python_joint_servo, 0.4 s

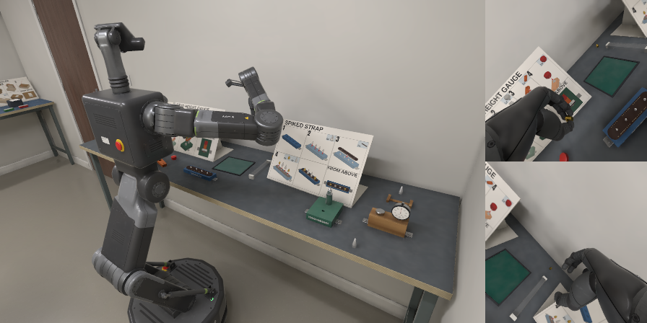R joints 73 58 -54 112 68 -82 33, 482 -249 301, 1 0 -100, 97 26 1, 47, tips 15 16 125, 24 78 125, 7 78 125, -10 41 66, -22 40 59. L joints 49 43 -58 140 37 -97 61, 349 115 180, 0 0 -100, -97 25 0, 7, tips 15 -35 124, 23 -57 125, 6 -57 125, -10 -43 57, -22 -42 51. Torso joints 390. Base. Camera -546 -960 699, 70 55 -45, 59 -80 -7
right.servo_j([1.275, 1.019, -0.944, 1.956, 1.195, -1.426, 0.576])
right.gripper.move(0.047)
right.move_thumb(0.015, 0.016, 0.125)
right.move_index(0.024, 0.078, 0.125)
right.move_middle(0.007, 0.078, 0.125)
right.move_ring(-0.010, 0.041, 0.066)
right.move_little(-0.022, 0.040, 0.059)
left.servo_j([0.859, 0.756, -1.006, 2.447, 0.646, -1.689, 1.069])
left.gripper.move(0.007)
left.move_thumb(0.015, -0.035, 0.124)
left.move_index(0.023, -0.057, 0.125)
left.move_middle(0.006, -0.057, 0.125)
left.move_ring(-0.010, -0.043, 0.057)
left.move_little(-0.022, -0.042, 0.051)
torso.move(0.390)
base.move(0.000, 0.000, 0.000)

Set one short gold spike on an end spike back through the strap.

right.move_little(-0.021, 0.040, 0.059)
left.servo_j([0.701, 0.627, -1.264, 2.435, 0.282, -1.690, 1.186])
left.gripper.move(0.000)
left.move_thumb(0.016, -0.042, 0.122)
left.move_index(0.023, -0.053, 0.124)
left.move_middle(0.006, -0.053, 0.123)
